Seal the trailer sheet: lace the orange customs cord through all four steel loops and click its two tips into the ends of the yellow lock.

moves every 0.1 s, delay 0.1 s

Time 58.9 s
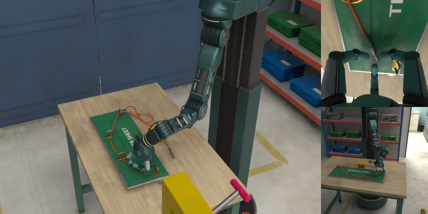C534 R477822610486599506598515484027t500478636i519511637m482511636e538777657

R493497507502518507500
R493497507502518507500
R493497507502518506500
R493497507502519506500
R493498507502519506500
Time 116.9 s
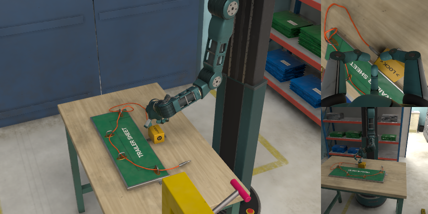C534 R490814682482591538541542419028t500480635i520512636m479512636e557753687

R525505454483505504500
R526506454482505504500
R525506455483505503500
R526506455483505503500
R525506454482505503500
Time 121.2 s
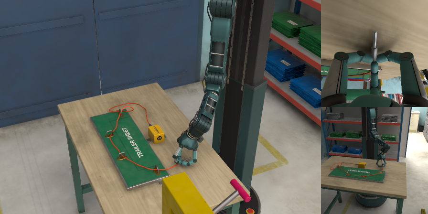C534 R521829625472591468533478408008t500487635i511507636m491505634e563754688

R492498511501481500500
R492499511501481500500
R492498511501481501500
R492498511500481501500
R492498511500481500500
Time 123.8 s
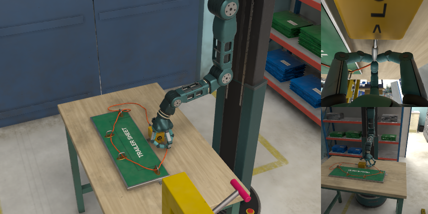C534 R505826648516593467598481496008t500487636i511507636m491505634e570754697

R496500510
hold
hold
hold
hold
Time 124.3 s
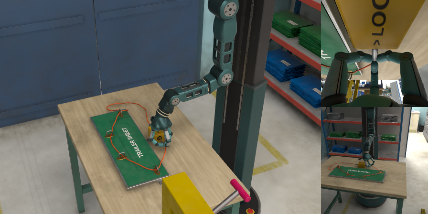C534 R504826650516593468598482497008t500487636i511506636m491505634e570754697

hold
hold
hold
R498500506t500511493i485492488m511494491
R496500510t500516488i479488481m517490484
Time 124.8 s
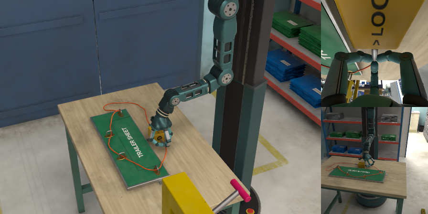C534 R504826651516593468598482497008t500487636i511506636m491505634e570754697

R495499512t500517488i478487480m518489483
R495499512t500517487i478487479
R494500514t500518487m519489482
R494500515
R495500512
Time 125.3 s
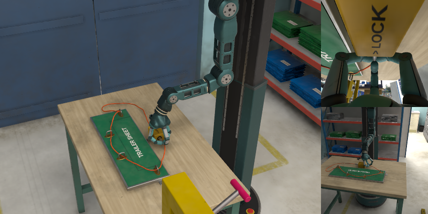C534 R502826655516593467598481497007t500488636i511506637m491505635e570754696

Rt500518486i477487477m520488481
hold
hold
hold
R497500508
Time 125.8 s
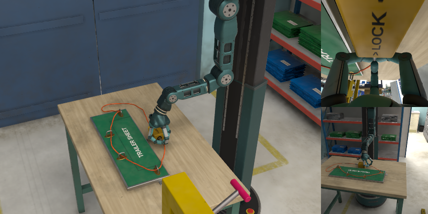C534 R502825655516593467598482497007t500488637i511506637m491505635e570754696

R496500510
R495501513
hold
R495501513
hold
hold
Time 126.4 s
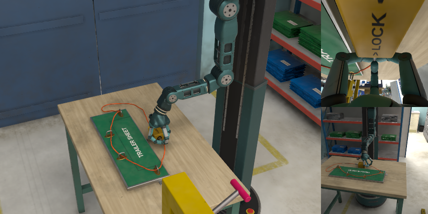C534 R502825655516593466598482497007t500488637i511506638m491505636e570754696

R498501506
R501501500
R501501499
R501501500
hold
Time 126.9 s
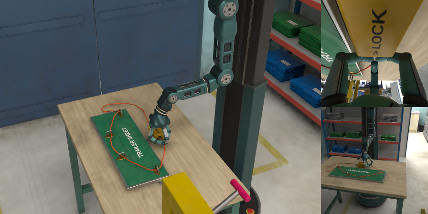C534 R502825655516593467598482497006t500488637i511506637m492505635e570754697

hold
R500501503
R498501506
R498501507
hold
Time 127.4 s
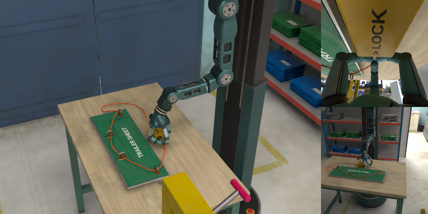C534 R502825655516593467598482497006t500488637i511506637m492505635e570754696

hold
R499501504
R500501501t500511491i484491485m512493488
R501501501t500497498i500500495m496502498
Rt500486500i512507499m485509501
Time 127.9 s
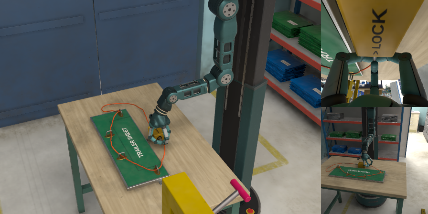C534 R502825655516593467598482497006t500488637i511506637m492505635e570754696

Rt500483502i515508500m482510502
R500498499t500484502i514508501
R501488497t500494500i506504501m494504501
R503478495499500500500t500500499
R511469492499500499500
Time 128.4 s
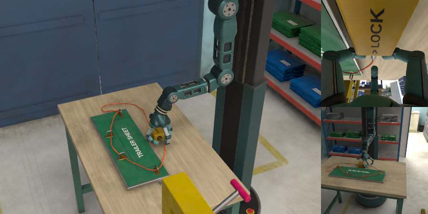C534 R503824655516593468598482497042t500469637i525514636m475514637e571754697

R520463490499500498500
R528462490t500501500
R532463489499500498500
R533465489499500497500
R531467490499500497500
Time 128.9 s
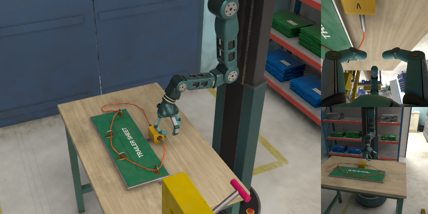C534 R516803649518592466598480497041t500472637i525514637m475514637e579753703

R525474492
R518481494499499498500
R510490497
hold
hold
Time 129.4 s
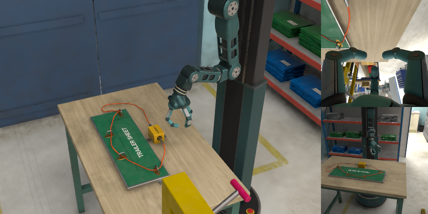C534 R526793646521592465597477498041t500472637i525514637m475514637e580752707

hold
hold
hold
hold
hold
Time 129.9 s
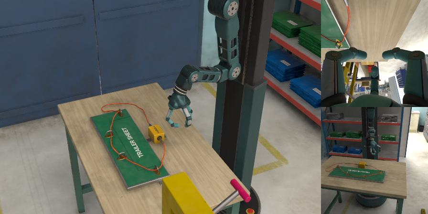C534 R526793646521591465597477498041t500472637i525514637m475514637e580752707

hold
hold
hold
hold
hold
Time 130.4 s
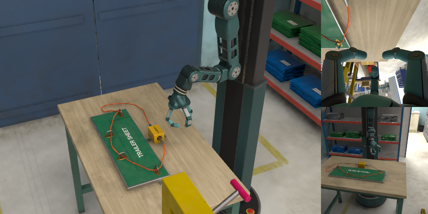C534 R526793646521591465597477498041t500472637i525514637m475514637e580752707

done
